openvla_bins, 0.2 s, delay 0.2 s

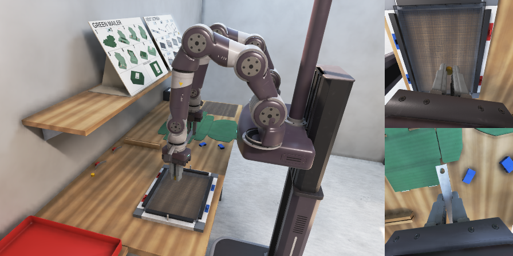R -3 20 1325, -5 89 45, 96 16 -21, 17. L -61 181 967, -4 90 44, -89 -23 39, 14. Base. Camera 681, 4 -90 -44

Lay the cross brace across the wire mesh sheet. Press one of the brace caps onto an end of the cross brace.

125 147 90 128 128 128 0 127 138 105 128 115 122 0 128 128 128
